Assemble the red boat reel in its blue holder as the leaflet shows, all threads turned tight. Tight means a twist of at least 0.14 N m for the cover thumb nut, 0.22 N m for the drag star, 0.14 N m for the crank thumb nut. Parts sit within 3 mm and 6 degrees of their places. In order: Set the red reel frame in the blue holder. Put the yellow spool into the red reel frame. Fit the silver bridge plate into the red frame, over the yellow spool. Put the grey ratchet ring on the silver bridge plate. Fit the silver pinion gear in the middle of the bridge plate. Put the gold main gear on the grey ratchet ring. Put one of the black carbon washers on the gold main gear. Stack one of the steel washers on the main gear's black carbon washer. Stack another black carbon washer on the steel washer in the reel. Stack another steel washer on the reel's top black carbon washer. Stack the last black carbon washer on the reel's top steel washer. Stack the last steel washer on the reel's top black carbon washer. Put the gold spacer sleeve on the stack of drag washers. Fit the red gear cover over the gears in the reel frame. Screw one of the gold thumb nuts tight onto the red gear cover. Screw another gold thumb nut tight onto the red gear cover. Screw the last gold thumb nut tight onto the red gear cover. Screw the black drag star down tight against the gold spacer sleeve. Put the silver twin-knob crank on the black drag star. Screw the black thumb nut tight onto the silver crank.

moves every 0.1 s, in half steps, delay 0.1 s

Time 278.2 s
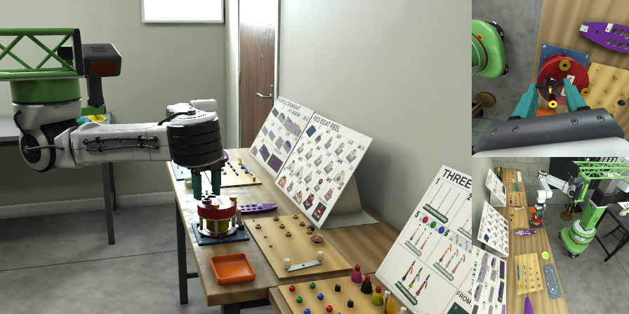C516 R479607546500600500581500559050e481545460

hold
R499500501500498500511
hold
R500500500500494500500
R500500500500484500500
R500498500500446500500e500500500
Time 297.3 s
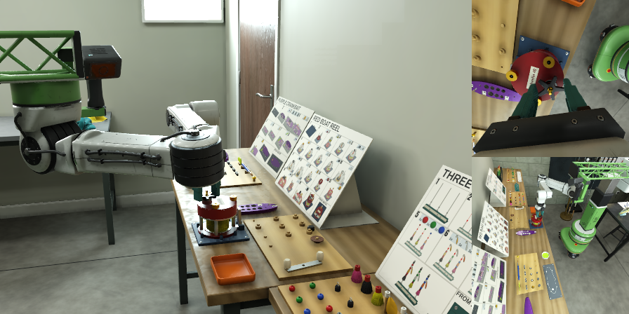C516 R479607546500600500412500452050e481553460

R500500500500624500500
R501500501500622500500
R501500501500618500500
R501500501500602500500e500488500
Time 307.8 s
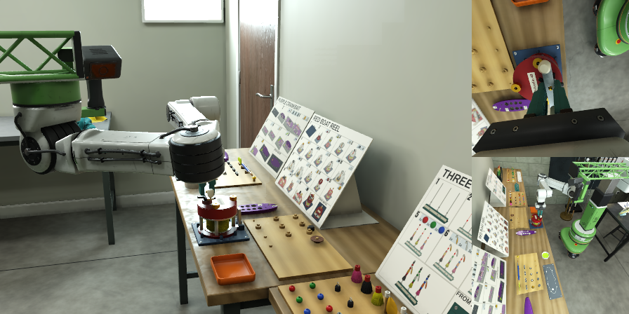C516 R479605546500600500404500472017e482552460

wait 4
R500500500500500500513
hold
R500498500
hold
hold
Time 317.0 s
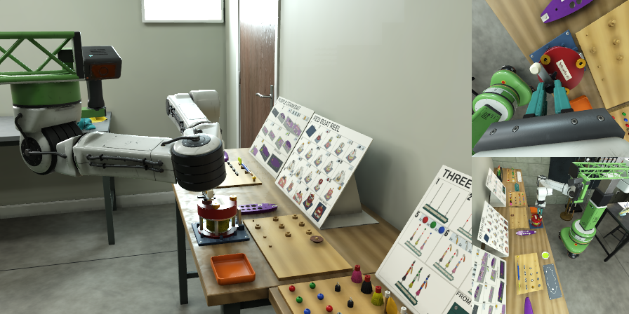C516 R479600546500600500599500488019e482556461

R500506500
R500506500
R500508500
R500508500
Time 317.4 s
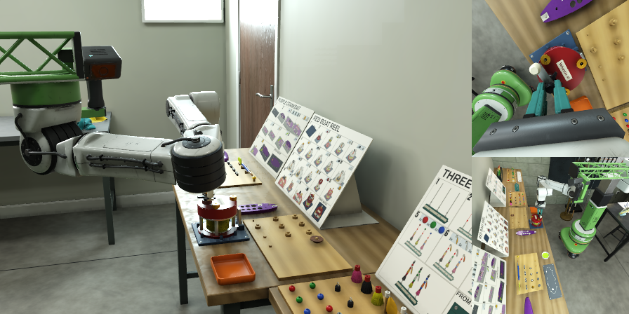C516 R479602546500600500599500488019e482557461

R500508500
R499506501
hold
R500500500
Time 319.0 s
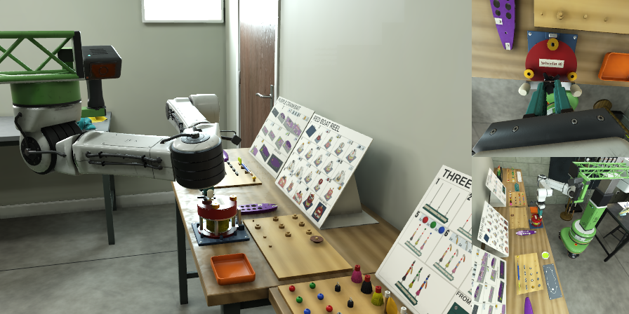C516 R479603546500600500527500404019e482554460

R500500500500620500500e497476497
R500500500500618500500
R500500500500618500500
R500500500500620500500
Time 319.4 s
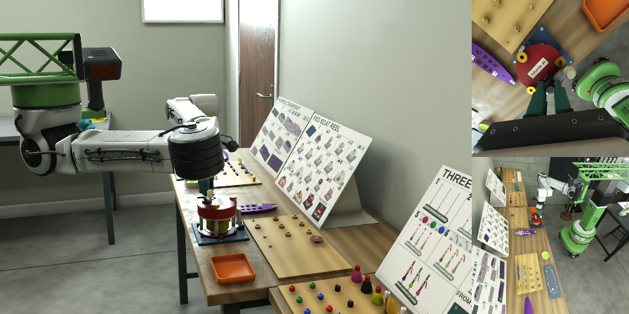C516 R479603546500600500445500416019e481550460

R500500500500620500500e497474500
R500500500500620500500
R500500500500620500500
R500500500500620500500
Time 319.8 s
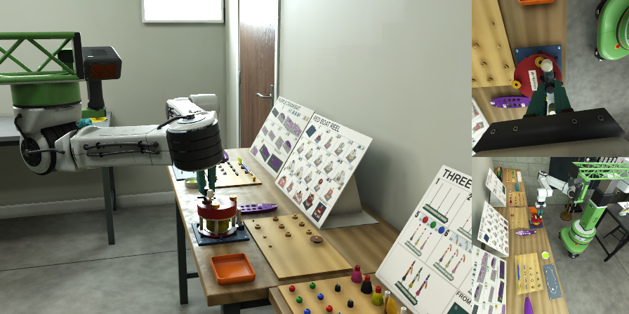C516 R479603546500600500401500487019e481546460

R500500500500618500500e497476500
R500500500500618500500
R500500500500620500500
R500500500500620500500e496476502
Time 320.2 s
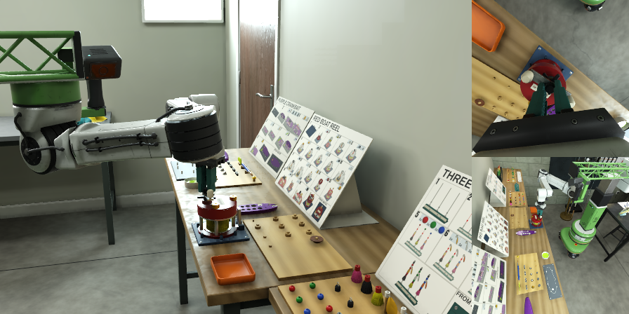C516 R479603546500600500425500566019e480541460

R500500500500620500500
R500500500500618500500
R500500500500618500500e494474500
R500500500500620500500
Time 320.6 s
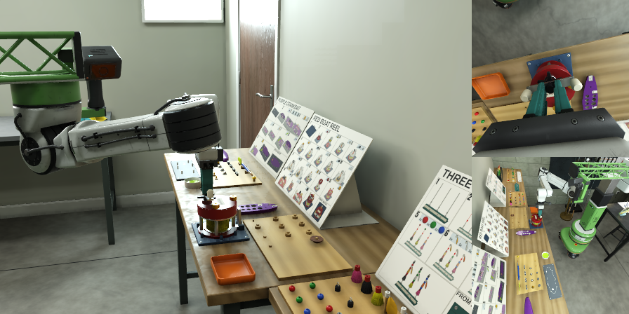C516 R479603546500600500500500600019e479536460

R500500500500620500500
R500500500500620500500e494472503
R500500500500612500500
R500500500500572500500
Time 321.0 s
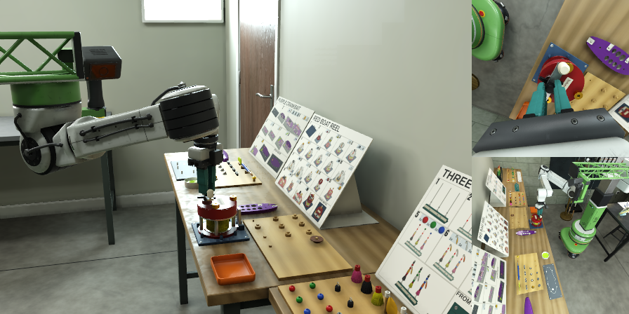C516 R479603546500600500575500566019e478531461

R499500501500528500500
hold
hold
R500500500500498500510
R500500500500496500509
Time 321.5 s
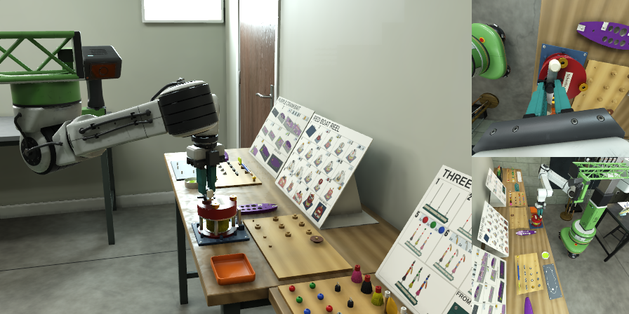C516 R479603546500600500583500556019e478530461

R500500500500494500500
R500500500500484500500
R500500500500446500500
R500498500500408500500e504518498
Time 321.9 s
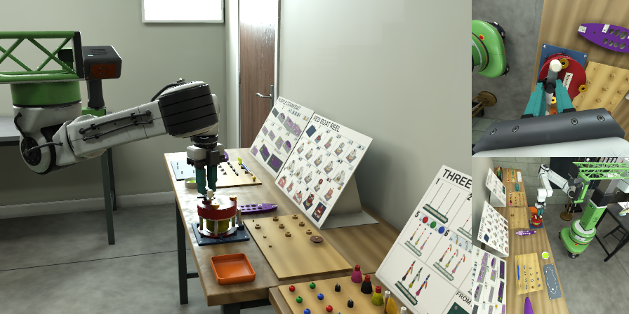C516 R479603546500600500577500564029e478532461

R500498500500388500500
R500500500500384500500e504520498
R499500501500384500500
R500500500500384500500
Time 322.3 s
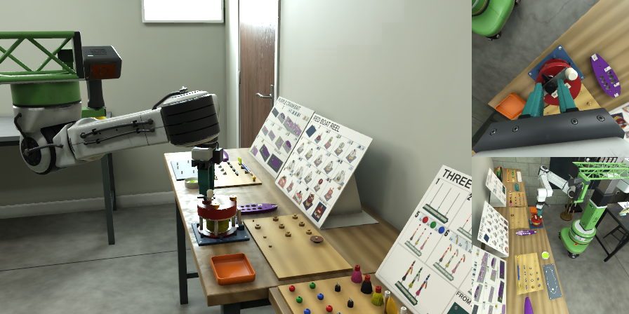C516 R479603546500600500508500600028e479536460

R500500500500382500500
R500500500500382500500e504520501
R499498501500384500500
R500498500500384500500
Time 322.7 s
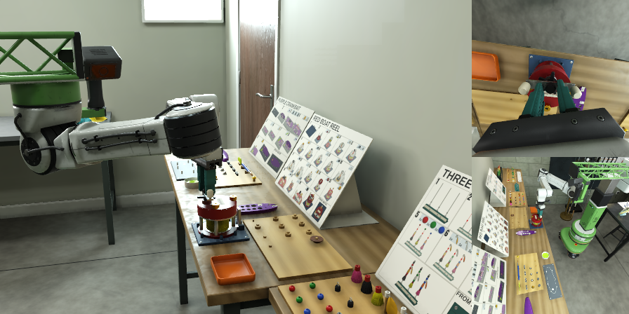C516 R479603546500600500431500573028e480541460

R500500500500384500500e503518500
R500500500499382499500
R500500500499382499500
R499500499500384500500
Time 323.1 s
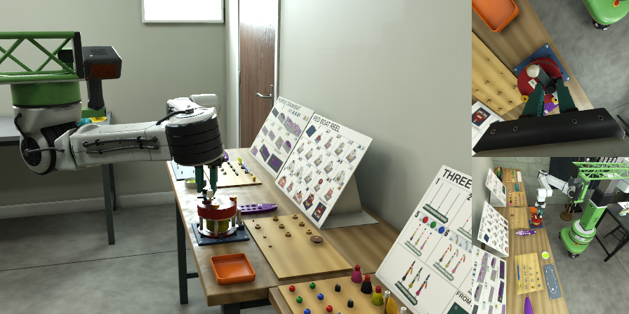C516 R479603546500600500400500497028e481546460

R499500499500384500500e501516499
R500500500500384500500
R500498500500382500500
R500498500500382500500e501516501
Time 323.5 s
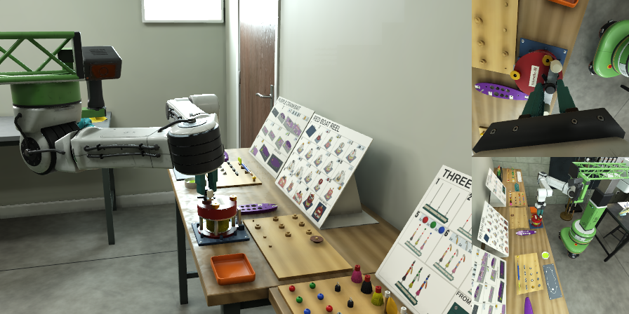C516 R479603546500600500427500431028e481549460

R500500500500384500500
R500500500500384500500
R500500500500384500500e501518499
R500500500500384500500
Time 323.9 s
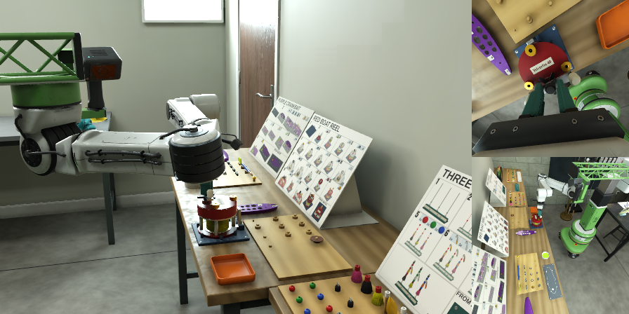C516 R479603546500600500502500400028e482553460

R500500500500382500500
R500500500500382500500e503516503
R497500500500384500500
R497498500500392500500
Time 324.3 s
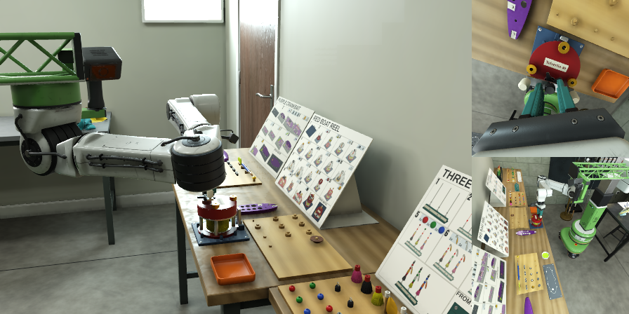C516 R479603546500600500582500443028e482557461

R500500500500430500500
R500500500500472500500e500498500
hold
R500498500
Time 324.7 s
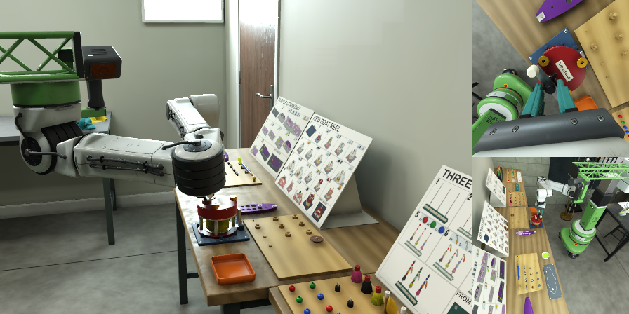C516 R479603546500600499598500482028e482558461

hold
R500498500500500500472
hold
R500500500500502500500
hold
R500500500500504500500
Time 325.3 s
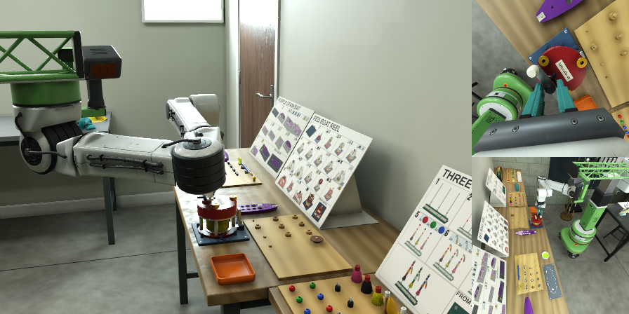C516 R479603546500600499598500481019e482558461

R500500500500508500500
R500500500500532500500
R500500500500574500500
R500500500501604499500e498486496
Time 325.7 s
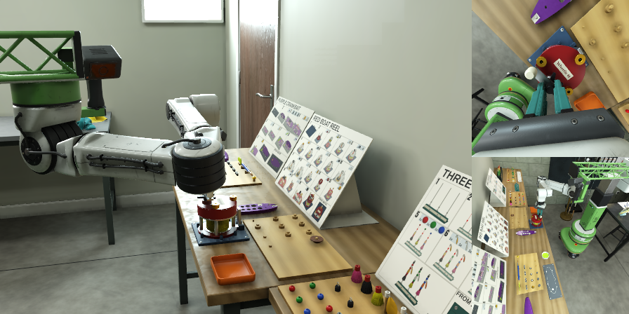C516 R479603546500600500590500456019e482557461

R500500500501614499500
R500500500500616500500e499480499
R500500500500618500500
R500500500500618500500
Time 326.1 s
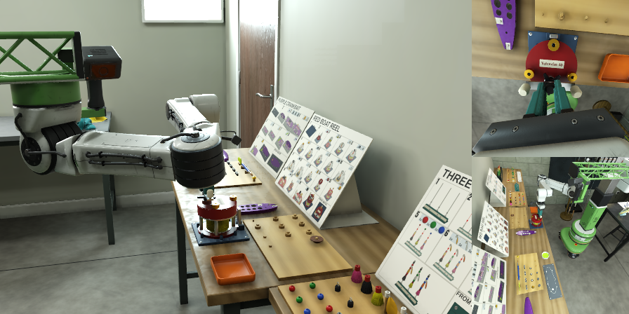C516 R479603546500600500538500408019e482555460

R500500500500616500500e499482499
R500500500500616500500
R500500500500616500500e497476497
R500500500500618500500
